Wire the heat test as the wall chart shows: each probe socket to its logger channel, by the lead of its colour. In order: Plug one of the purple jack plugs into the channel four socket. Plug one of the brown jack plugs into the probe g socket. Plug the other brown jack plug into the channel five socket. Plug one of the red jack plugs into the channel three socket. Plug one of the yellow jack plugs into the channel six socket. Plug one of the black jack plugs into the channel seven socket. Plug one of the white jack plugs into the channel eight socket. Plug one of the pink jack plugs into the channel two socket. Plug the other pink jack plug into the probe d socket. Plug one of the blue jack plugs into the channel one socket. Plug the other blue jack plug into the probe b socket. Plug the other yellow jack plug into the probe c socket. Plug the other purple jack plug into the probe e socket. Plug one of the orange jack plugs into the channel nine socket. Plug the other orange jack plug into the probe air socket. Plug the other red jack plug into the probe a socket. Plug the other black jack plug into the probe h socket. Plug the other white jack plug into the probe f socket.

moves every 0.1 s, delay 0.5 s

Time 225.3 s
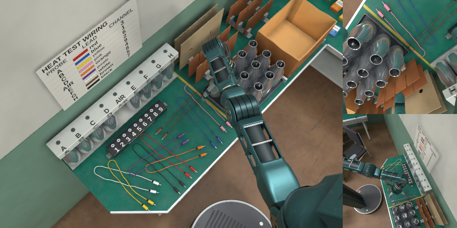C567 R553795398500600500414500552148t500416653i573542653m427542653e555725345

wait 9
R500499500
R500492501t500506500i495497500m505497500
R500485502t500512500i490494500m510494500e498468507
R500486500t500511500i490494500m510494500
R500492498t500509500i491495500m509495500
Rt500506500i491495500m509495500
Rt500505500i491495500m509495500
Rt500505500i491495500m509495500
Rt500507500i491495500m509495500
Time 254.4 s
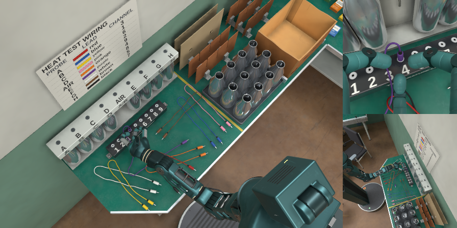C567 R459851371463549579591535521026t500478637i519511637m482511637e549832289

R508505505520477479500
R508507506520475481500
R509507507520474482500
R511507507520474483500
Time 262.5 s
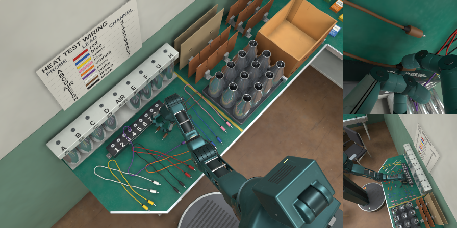C567 R490868386461588473453456423023t500530606i511506643m485508641e536812329

R494497498515491501500
R493496498515491501500
R493496498515492500500
R494495498515492500500
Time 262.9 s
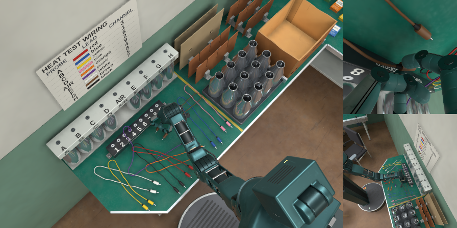C567 R489867386463592489466475410023t500530606i511506643m485508641e537819320

R493495498516491501500
R493495498516491501500
R493494498515491501500
R493494499515491500500
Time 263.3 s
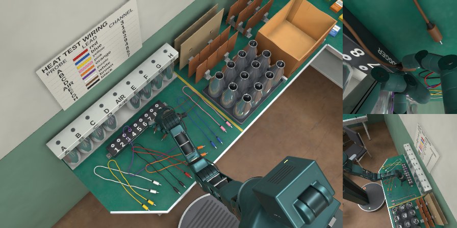C567 R486865386463593505479497402023t500530606i511506643m485508641e540824312

R492494499515492500500
R492493498515492501500
R492493498515491501500
R492493499516491500500
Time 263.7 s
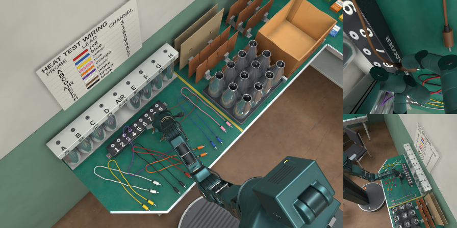C567 R483863385460589521492520402023t500530606i511506643m485508641e543828304

R492493499515491500500
R493493499515491501500
R492493499515491501500
R492494498515491500500
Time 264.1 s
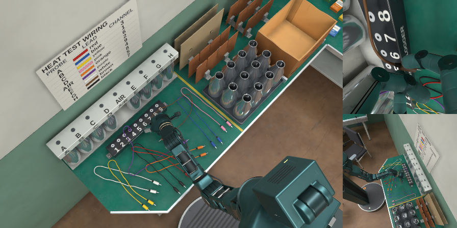C567 R479860385457583536505542409023t500530606i511506643m485508641e546830298

R493494499515491501500
R493495499515491501500
R493496499516491500500
R494496500516491500500
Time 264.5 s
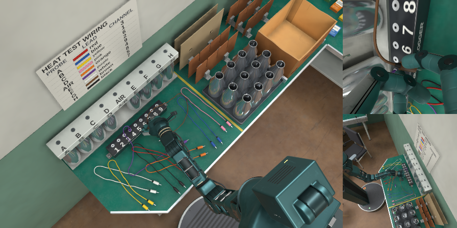C567 R476856385451573548516562423023t500530606i511506643m485508641e549831294

R494498500515492501500
R492500501514493501500
R488502503513494501500
R483503506508496500500
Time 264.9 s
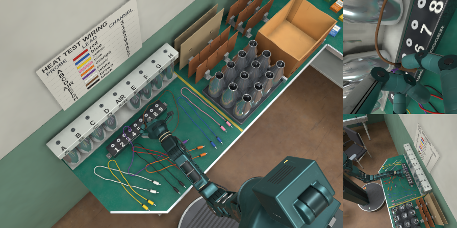C567 R472853385443560556526578443023t500530606i511506643m485508641e551832292

R480505507
R483509506
R489511504
R495506502
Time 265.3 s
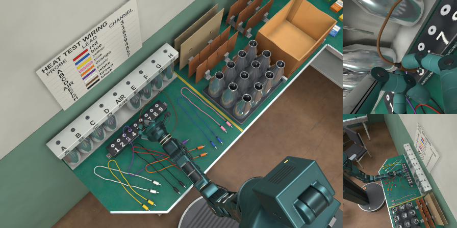C567 R468853386437547561530588464023t500530606i511506643m485508641e551832293

hold
hold
hold
R499502510
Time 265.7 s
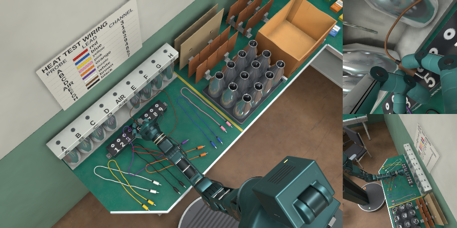C567 R461856388436546562531589466023t500530606i511506643m485508641e545830298

R498502520
R498502527
R499502528
R499503524
R499506517
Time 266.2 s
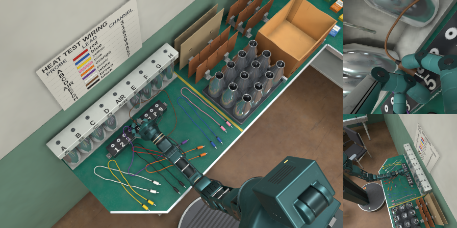C567 R461857389436546561531589466023t500530606i511506643m485508641e544829300

R499508509
R500509503
R502508499
R504504496
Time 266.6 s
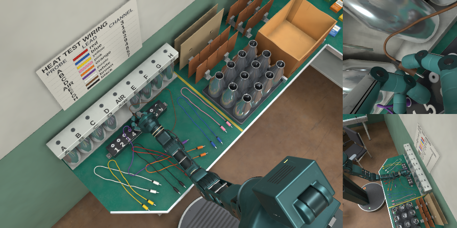C567 R460858400436546562531589466023t500530606i510506643m485508641e539824310

R505501494
R505499495
R505498495
R505498496
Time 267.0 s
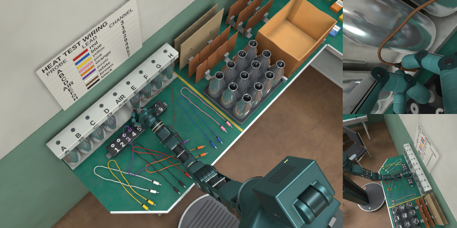C567 R460861404436546562531589466023t500530606i510506643m485508641e537822314

R504498496
R504498495
R504497495
R505498496
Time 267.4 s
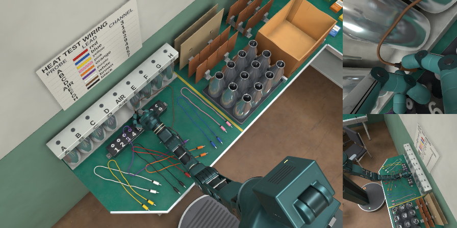C567 R462862402436546561531589466023t500530606i510506643m485508641e540824311

R503498498
hold
hold
hold
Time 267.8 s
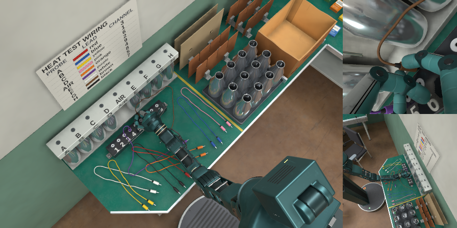C567 R464861400436546561531589466023t500530606i510506643m485508641e542826307

R499494500
R499489500
R498489496499500500500
R497491491498500500500
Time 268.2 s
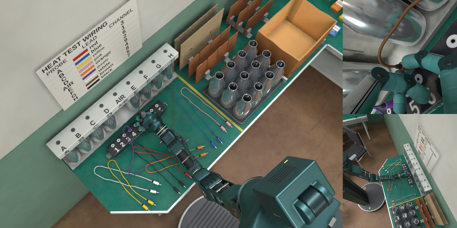C567 R465860399436546561531589466023t500530606i510506643m485508641e543827307

R495494487498500500500
R494498484497500500500
R494499483497500499500
R494500483497500499500
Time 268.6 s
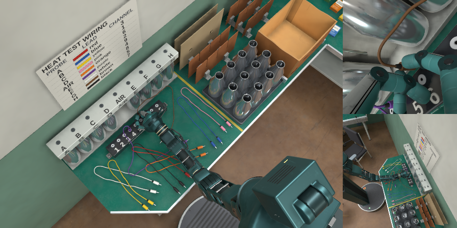C567 R465857399436546561531589466023t500530606i510506643m485508641e543827305

R496502488
R498505493499500500500
R499505497
hold
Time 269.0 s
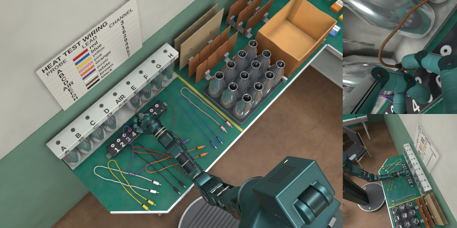C567 R462855393436549559531587462023t500530606i510506643m485508641e545829300

hold
hold
hold
R499502499502500503500
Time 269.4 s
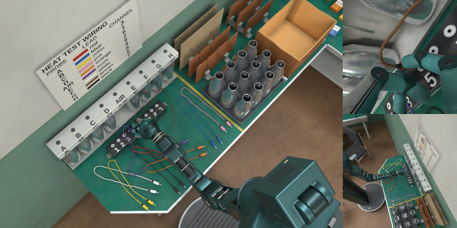C567 R461857388437551558532586460023t500530606i510506643m485508641e545830298

R499504499505500505500
R501506500504500504500
R501506500
R501506500
R501506499
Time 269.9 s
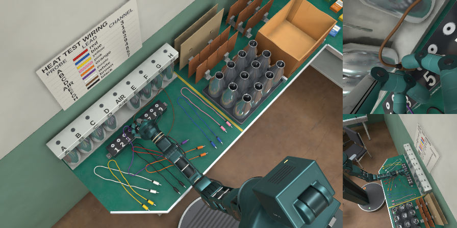C567 R461857388436550558531586460023t500530606i510506643m485508641e545830298

hold
R500504500
hold
hold
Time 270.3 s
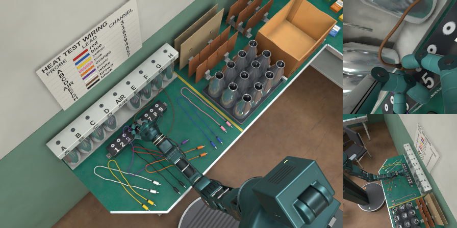C567 R461859388434544561527590464023t500530606i510506643m485508641e545829299

hold
hold
R501500500
hold
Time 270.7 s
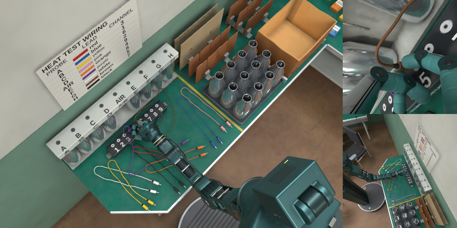C567 R461860388434544561527589464023t500530606i510506643m485508641e545829299

R501501499
R500502499t500499499
R500502500
R500501501t500499500
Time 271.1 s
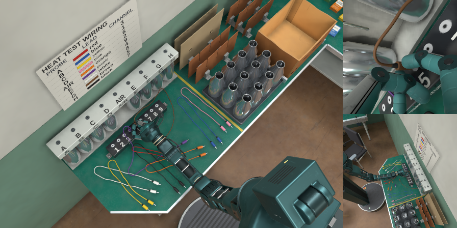C567 R461860388434544560527589464023t500530606i510506643m485508641e545830299

R500501501t500500501
hold
hold
Rt500490513i499499497m505497498
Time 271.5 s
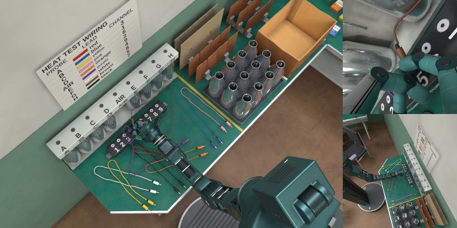C567 R461861387434545560527589464016t500529605i506504640m489506639e545830299

R501499498t500462530i504502497m501500498
R507497492t500459527i509505497m495503498
R513495487498501499500t500464516i512507499m490506499
R514494488492502498500t500478508i508504498
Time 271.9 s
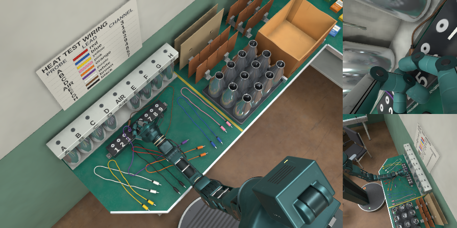C567 R461861388434544560527589464016t500529606i506504640m489506639e545829299

R512495491487503498500t500489502
R510497495485504498500
R508500498483504497500
R508501501483505496500
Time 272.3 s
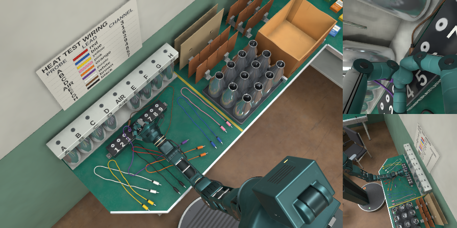C567 R463861385434545560527589464005t500496632i512507638m488507638e548831295

R509501501483506496500
R510502501483507497500
R509503500484507496500
R509504500484507496500
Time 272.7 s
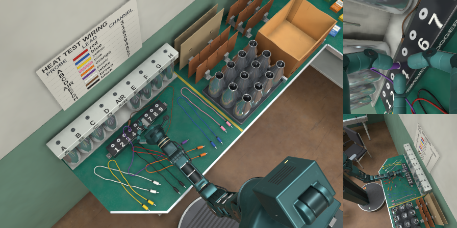C567 R468859382439558553528579445025t500480636i518510637m482511637e551832292

R509504500484507496500
R510503499484508496500
R510504499484508496500
R510504499484508495500
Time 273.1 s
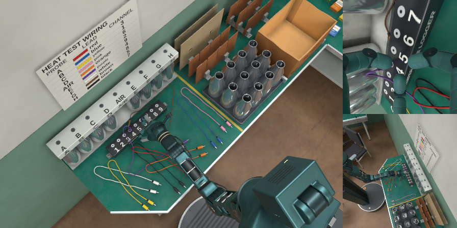C567 R473861382446574541525560425026t500479636i518511637m482511637e550831294

R510504498484508495500
R510504498484508496500
R509504498484508496500
R510504497484508495500
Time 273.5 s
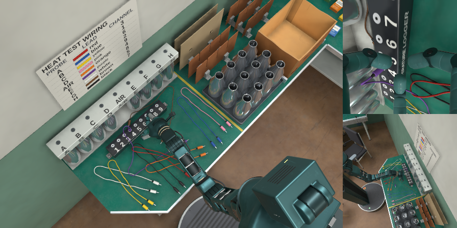C567 R477863381455585527519539410026t500479636i518511637m482511637e547830299

R510503496485509495500
R510502496485509495500
R510503496485508495500
R509503496485508495500
